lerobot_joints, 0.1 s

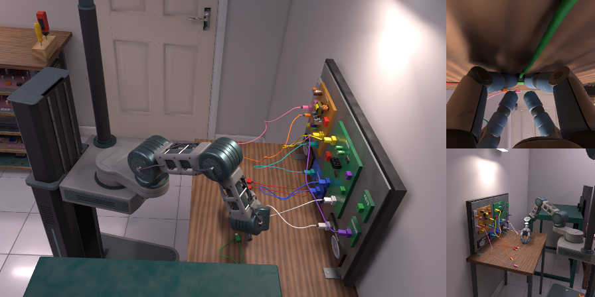R joints 22 -3 57 103 -58 44 -141, 503 73 26, -28 75 -60, -81 16 57, 21, tips 0 -20 157, 20 0 157, 0 20 157, -19 0 157. Torso joints 580. Base. Camera 528 -918 1068, -9 78 -62, 98 18 9
{"j1.pos": 22.2, "j2.pos": -3.1, "j3.pos": 56.6, "j4.pos": 102.7, "j5.pos": -57.8, "j6.pos": 43.5, "j7.pos": -141.1, "grip.pos": 13, "thumb_x.pos": 0.0, "thumb_y.pos": -19.8, "thumb_z.pos": 157.2, "index_x.pos": 20.0, "index_y.pos": 0.0, "index_z.pos": 157.3, "middle_x.pos": 0.0, "middle_y.pos": 19.9, "middle_z.pos": 157.4, "ring_x.pos": -19.4, "ring_y.pos": 0.0, "ring_z.pos": 157.3, "t1.pos": 580.5, "forward.pos": 0.0, "left.pos": 0.0, "turn_left.pos": 0.0}

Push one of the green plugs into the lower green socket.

{"j1.pos": 22.2, "j2.pos": -3.1, "j3.pos": 56.9, "j4.pos": 102.7, "j5.pos": -57.6, "j6.pos": 43.4, "j7.pos": -141.3, "grip.pos": 0, "thumb_x.pos": 0.0, "thumb_y.pos": -1.8, "thumb_z.pos": 147.2, "index_x.pos": -8.0, "index_y.pos": 0.0, "index_z.pos": 140.3, "middle_x.pos": 0.0, "middle_y.pos": -7.1, "middle_z.pos": 140.4, "ring_x.pos": 8.6, "ring_y.pos": 0.0, "ring_z.pos": 140.3, "t1.pos": 580.4, "forward.pos": 0.0, "left.pos": 0.0, "turn_left.pos": 0.0}
